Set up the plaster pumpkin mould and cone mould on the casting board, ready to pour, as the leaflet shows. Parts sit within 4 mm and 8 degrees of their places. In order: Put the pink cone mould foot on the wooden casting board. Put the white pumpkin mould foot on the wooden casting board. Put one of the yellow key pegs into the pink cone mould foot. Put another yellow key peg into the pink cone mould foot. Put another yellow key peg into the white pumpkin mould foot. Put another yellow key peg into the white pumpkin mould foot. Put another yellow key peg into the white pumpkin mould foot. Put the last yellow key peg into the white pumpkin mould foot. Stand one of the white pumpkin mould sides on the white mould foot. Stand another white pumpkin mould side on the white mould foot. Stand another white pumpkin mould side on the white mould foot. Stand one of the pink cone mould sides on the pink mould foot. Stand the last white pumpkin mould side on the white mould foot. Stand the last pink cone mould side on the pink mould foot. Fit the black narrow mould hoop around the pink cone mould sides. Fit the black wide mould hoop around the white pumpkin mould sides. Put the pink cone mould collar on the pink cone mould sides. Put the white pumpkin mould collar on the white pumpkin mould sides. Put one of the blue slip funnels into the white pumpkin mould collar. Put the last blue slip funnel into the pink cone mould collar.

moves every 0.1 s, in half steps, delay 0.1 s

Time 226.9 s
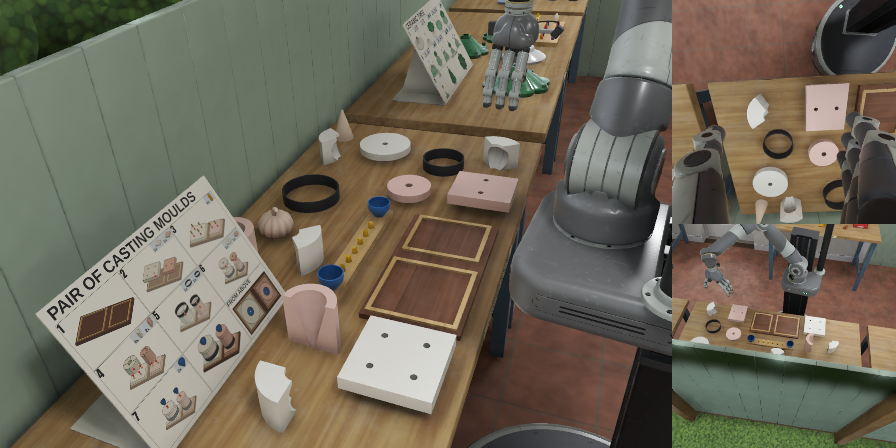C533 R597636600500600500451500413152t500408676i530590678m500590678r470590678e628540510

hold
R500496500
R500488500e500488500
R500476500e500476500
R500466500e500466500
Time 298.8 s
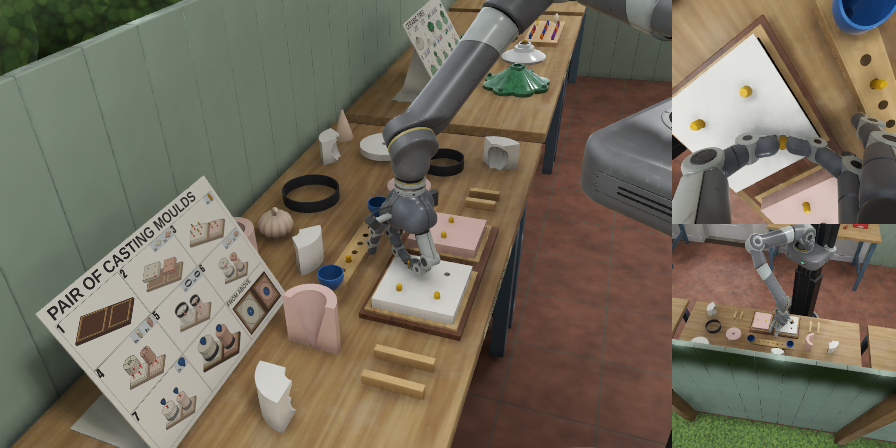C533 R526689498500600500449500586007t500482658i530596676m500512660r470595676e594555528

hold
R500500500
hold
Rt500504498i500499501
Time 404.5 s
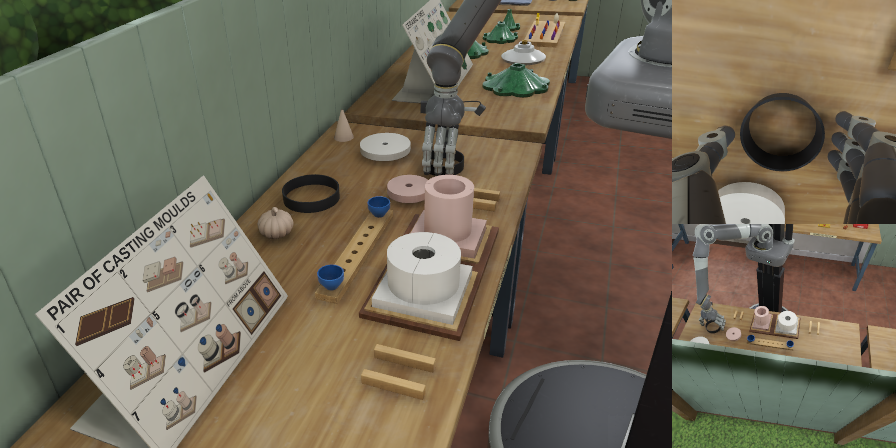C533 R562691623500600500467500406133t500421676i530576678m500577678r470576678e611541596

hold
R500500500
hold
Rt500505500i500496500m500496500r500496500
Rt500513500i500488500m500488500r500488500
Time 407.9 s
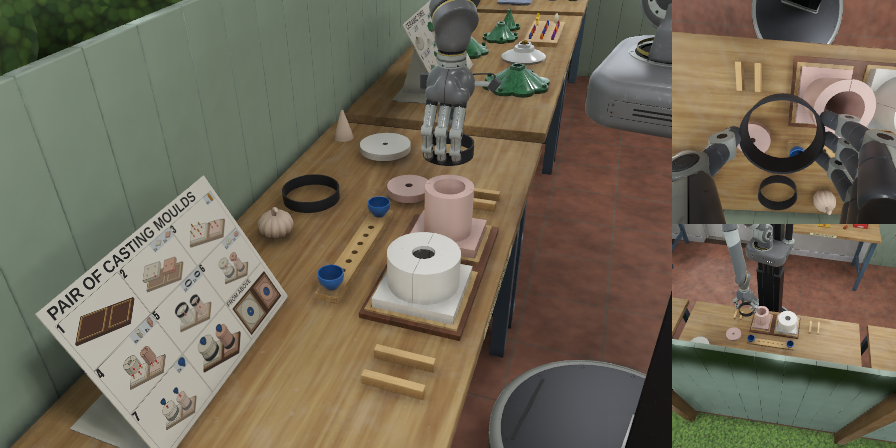C533 R553648550500600500462500408107t500432676i530555678m500562678r470556678e597490553

R487504397
R491518428498502498500
R496526460
R499518486498500500500
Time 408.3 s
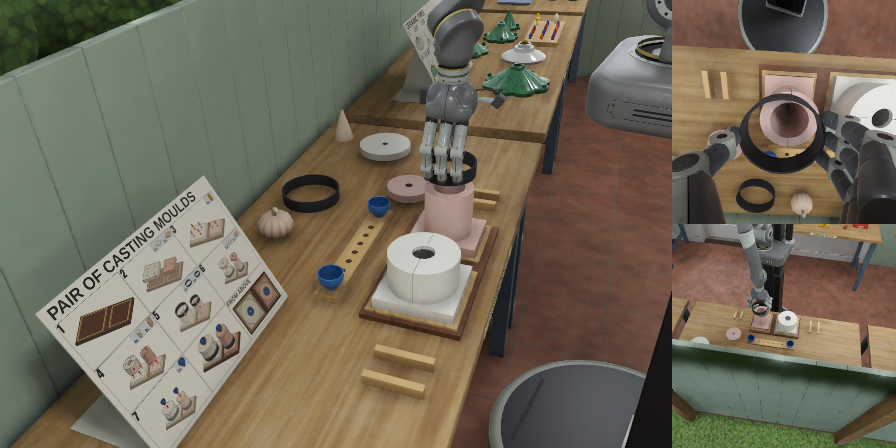C533 R550650531501600500460500408107t500432676i530555678m500562678r470556678e588491544

Re498504506
hold
hold
hold
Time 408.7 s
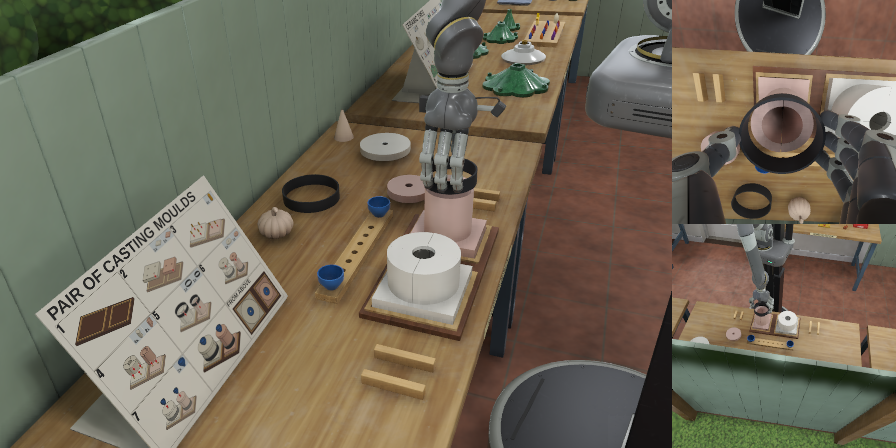C533 R550651530501600500461500408107t500432676i530555678m500562678r470556678e587492544

hold
hold
R500500500
R500504500
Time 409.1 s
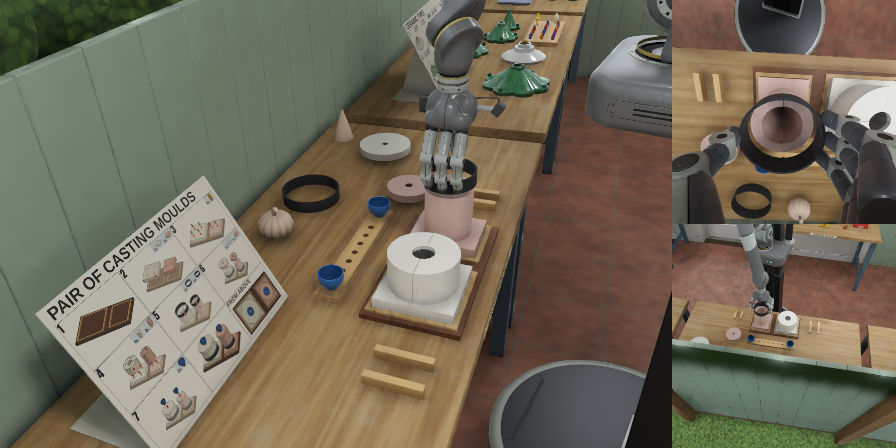C533 R550651530501600499461500408107t500432676i530555678m500562678r470556678e587492545

R500510500
R500512500500500502500
R500510500
R500508502
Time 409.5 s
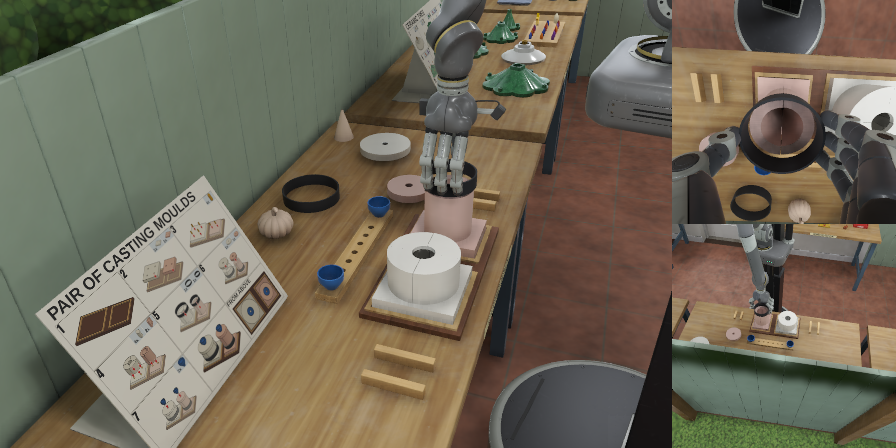C533 R550653530500600499461499408107t500432676i530555678m500562678r470556678e585493544

R500510502
R500510500
R500510498
R500510500
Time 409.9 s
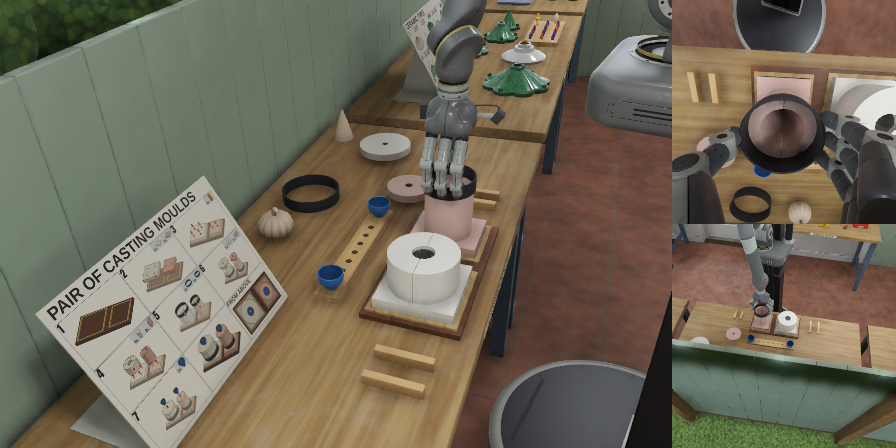C533 R550656530500600499461499408107t500432676i530555678m500562678r470556678e583494544

R500510500
R500506500
hold
hold
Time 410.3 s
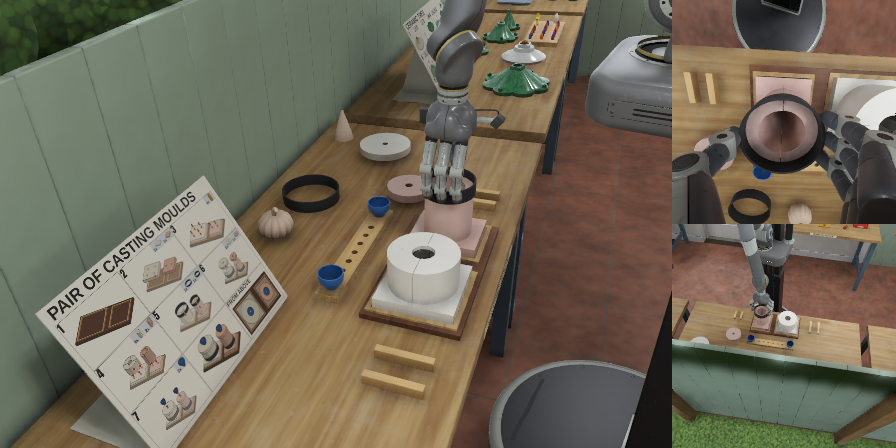C533 R550657530500600499461499408107t500432676i530555678m500562678r470556678e582495543

R502514500
R500532500
R500542500
R500546500
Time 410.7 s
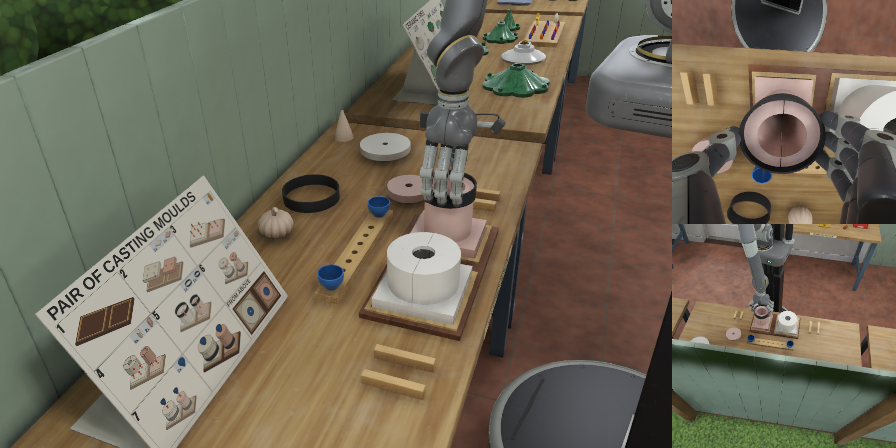C533 R550662530500600499460499408107t500432676i530555678m500562678r470556678e576499541

R500548500
R500548500
R500542500
R500532500
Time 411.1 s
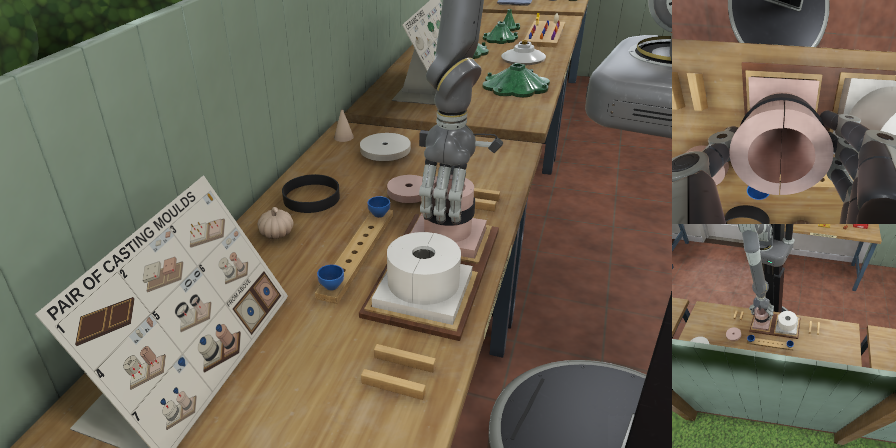C533 R550673530500600499460499408107t500432676i530555678m500562678r470556678e567507536

R500522500
R500516500
hold
R500502500
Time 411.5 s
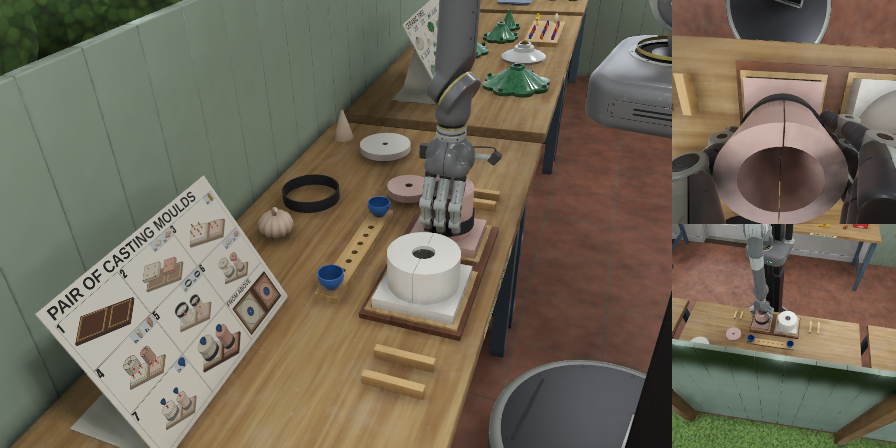C533 R550678530500600499460499408107t500432676i530555678m500562678r470556678e563510532

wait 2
R500502500t500510501i500497500m500491500r500497500
Rt500503500i500499500m500497500r500499500
Rt500499500i500501500m500501500r500501500
Rt500498500i500502500m500502500r500502500
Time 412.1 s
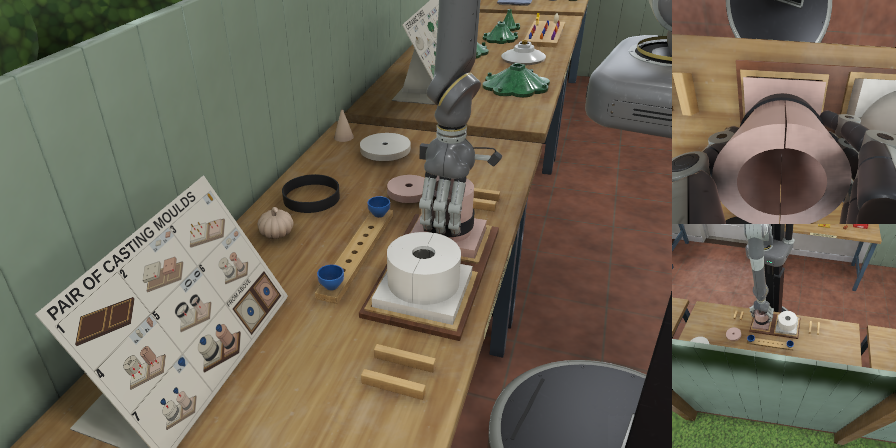C533 R550678530500600500461499408110t500430675i530556678m500563678r470556678e563511532

R500502500t500497500i500504500m500503500r500504500
Rt500496500i500505500m500504500r500505500
Rt500490500i500515500m500511500r500515500
Rt500489500i500516500r500515500
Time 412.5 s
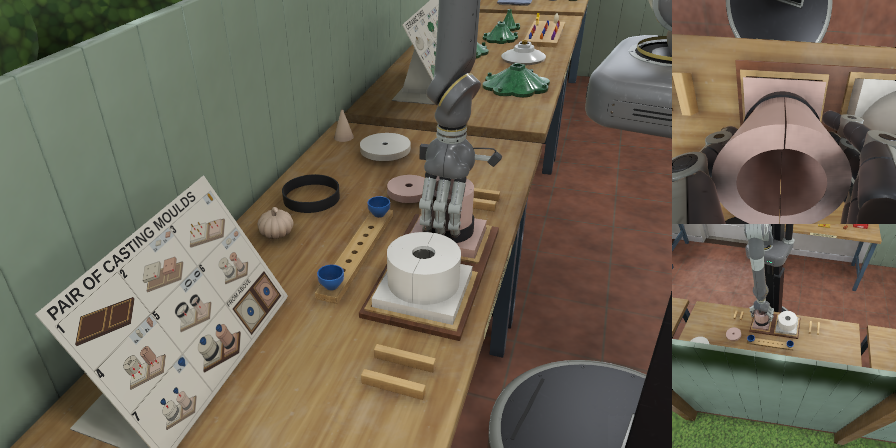C533 R550678530500600500461500408121t500425675i530563678m500569678r470564678e563511531

Rt500490499m500506500
Rt500496499
Rt500499500
R500498500t500498500i500502500m500502500r500503500
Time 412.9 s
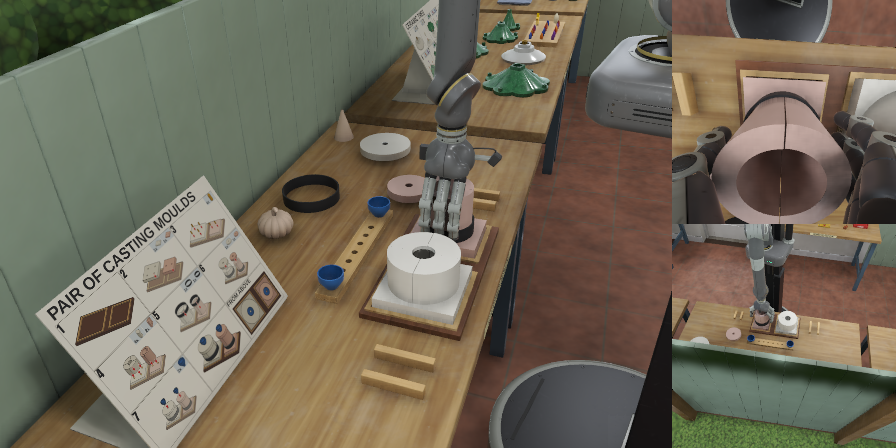C533 R550678530500600500461500408134t500417675i530574678m500575678r470574678e563511531

R500482500t500492500i500511500m500510500r500511500
R500460500t500492501i500515500m500516500r500515500
R500430500t500496502i500511500r500511500
R502406500t500498501i500505500r500505500
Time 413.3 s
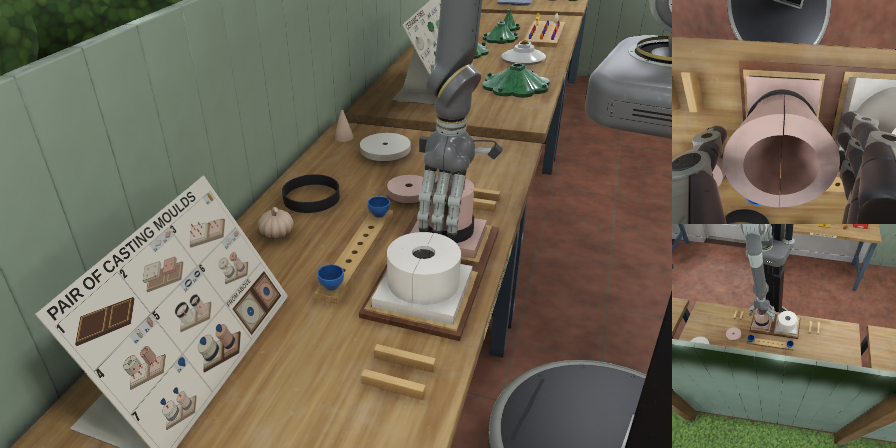C533 R550669530500600500460500408152t500409675i530589678m500590678r470589678e571503537

R502398500t500499500
R500406500
R500432500
R500460500t500499500
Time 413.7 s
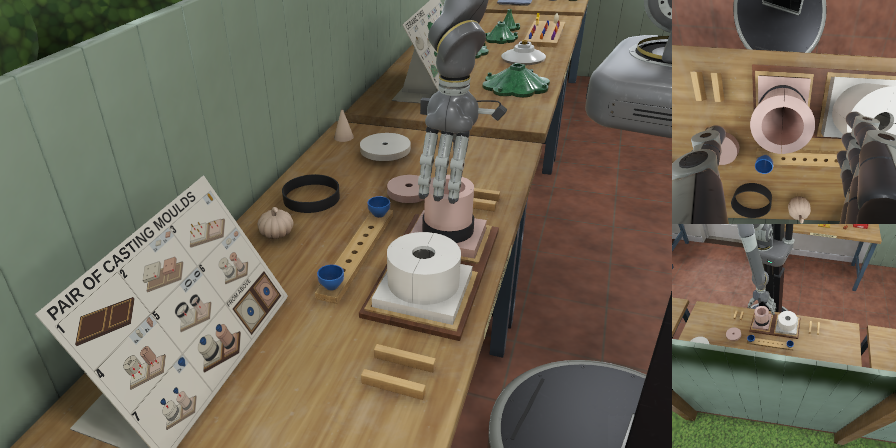C533 R550649530499600500461500408152t500408675i530590678m500591678r470590678e589490544

R500482500
hold
hold
hold
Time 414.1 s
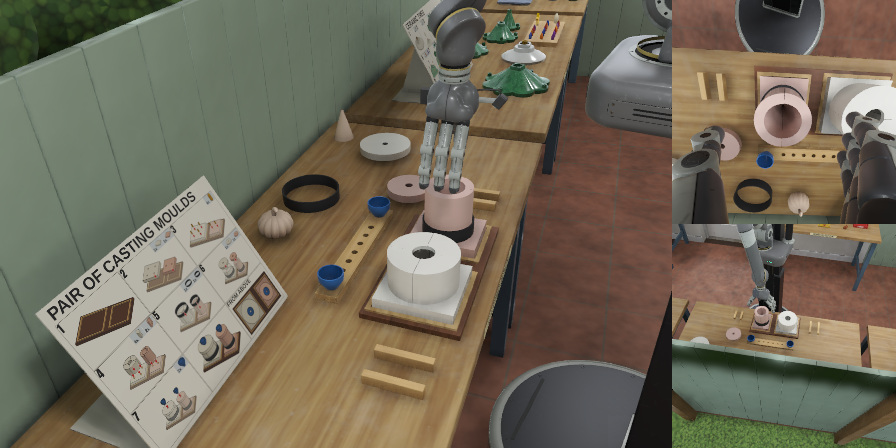C533 R550647530500600500461499408152t500407676i530590678m500591678r470590678e591489545

B504500498
B517500491
R498500500 B532500483
B541499477
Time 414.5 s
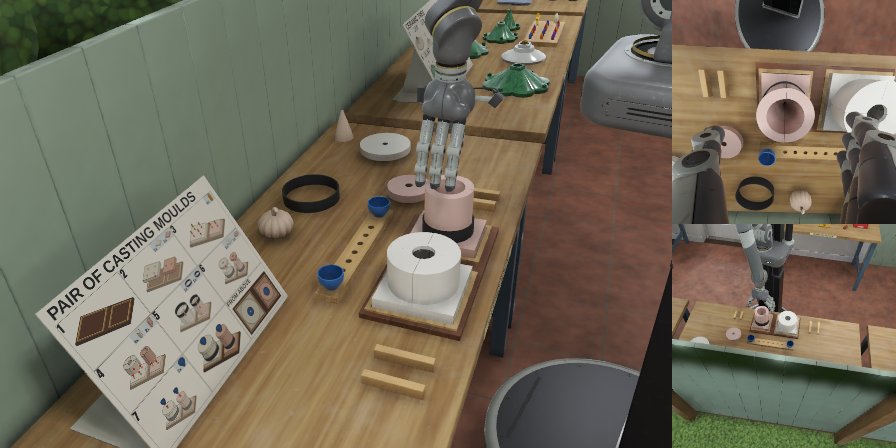C533 R545647536499600500459500409152t500407676i530590678m500591678r470590678e586489550

R496502506 B539499477
B529499484
B513500493
R504498494
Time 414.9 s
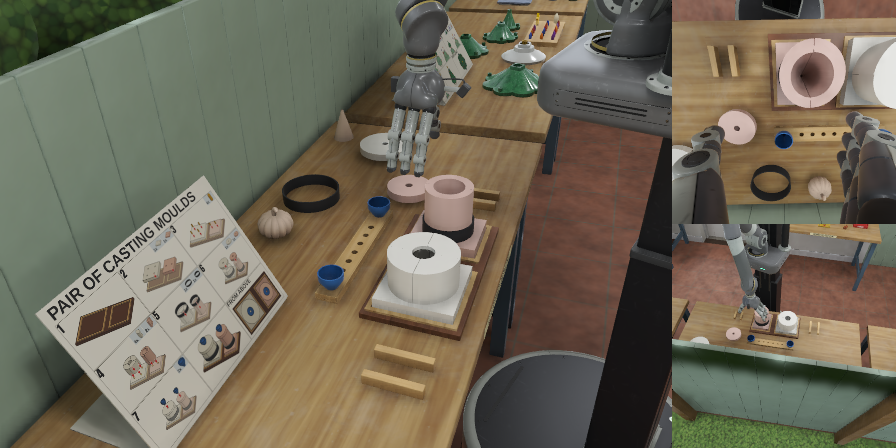C533 R537647550500600499454499411152t500407676i530590678m500591678r470590678e579489561

hold
hold
hold
hold
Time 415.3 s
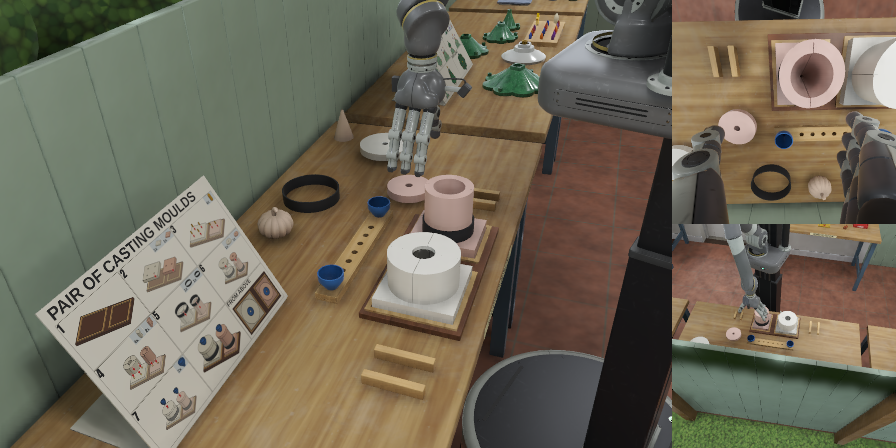C533 R537647549500600499454499411152t500407676i530590678m500591678r470590678e579489561

hold
R493496512
R481496527
R462514546
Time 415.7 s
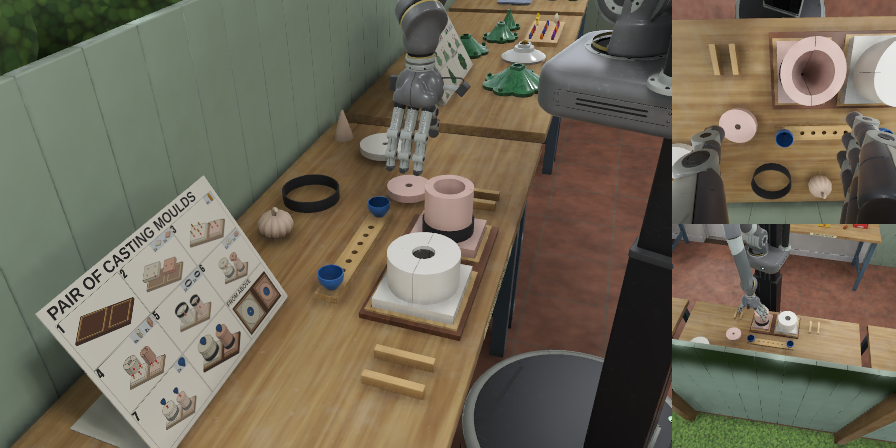C533 R535647551500600500454499411152t500407676i530590678m500591678r470590678e580490562

R443536561500502500500
R425552567
R415558568
R409558564502502500500
